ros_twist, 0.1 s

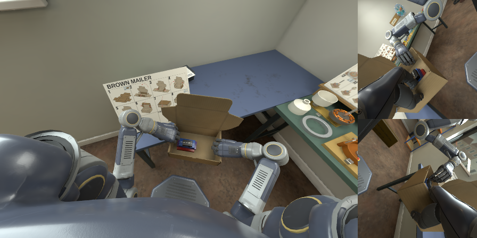R 328 -137 838, 39 22 -90, -22 97 14, 3, tips 19 38 123, 23 56 126, 4 54 127, -14 53 122, -29 53 110. L 320 93 874, 24 -17 -95, 11 98 -15, 4, tips 16 -36 124, 21 -55 126, 4 -54 125, -13 -53 122, -28 -52 109. Base. Head 12 57. Camera 100 14 1427, 53 11 -84, 20 -98 0

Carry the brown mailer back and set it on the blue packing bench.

right_twist: {linear: {x: 0.000, y: 0.000, z: 0.000}, angular: {x: 0.00, y: 0.00, z: 0.00}}
right_gripper: {position: 0.000}
right_thumb: {thumb_x: 0.000, thumb_y: 0.000, thumb_z: 0.000}
right_index: {index_x: 0.000, index_y: 0.000, index_z: 0.000}
right_middle: {middle_x: 0.000, middle_y: 0.000, middle_z: 0.000}
right_ring: {ring_x: 0.000, ring_y: 0.000, ring_z: 0.000}
right_little: {little_x: 0.000, little_y: 0.000, little_z: 0.000}
left_twist: {linear: {x: 0.000, y: -0.004, z: 0.001}, angular: {x: 0.02, y: 0.01, z: 0.00}}
left_gripper: {position: 0.000}
left_thumb: {thumb_x: 0.000, thumb_y: 0.000, thumb_z: 0.000}
left_index: {index_x: 0.000, index_y: 0.000, index_z: 0.000}
left_middle: {middle_x: 0.000, middle_y: 0.000, middle_z: 0.000}
left_ring: {ring_x: 0.000, ring_y: 0.000, ring_z: 0.000}
left_little: {little_x: 0.000, little_y: 0.000, little_z: 0.000}
cmd_vel: {linear: {x: 0.169, y: -0.280}, angular: {z: 0.17}}
head: {pan: 0.00, tilt: 0.00}
